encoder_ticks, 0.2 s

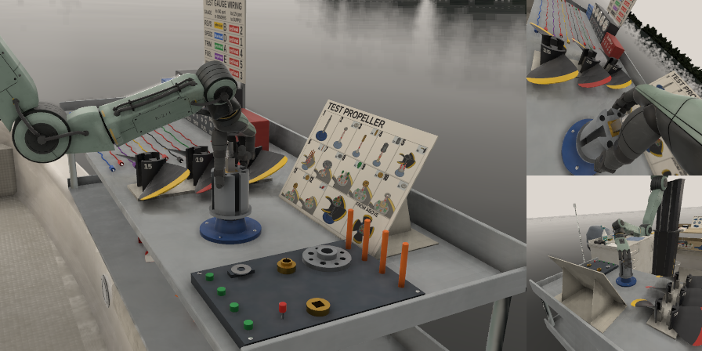R joints -5 22 88 29 -86 -49, 644 162 1031, 0 0 -100, 52 85 0, 101, tips 19 -3 149, 31 116 150, 8 117 150, -13 49 79. Torso joints 832. Base. Camera 424 -1087 1466, 22 92 -33, 97 -23 1
1989,2295,3046,2377,1069,1488,101,19,-3,149,31,116,150,8,117,150,-13,49,79,832,0,0,2048

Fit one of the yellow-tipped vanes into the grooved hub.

1988,2300,3064,2376,1049,1499,100,19,-3,149,31,116,150,8,117,150,-13,49,79,832,0,0,2048
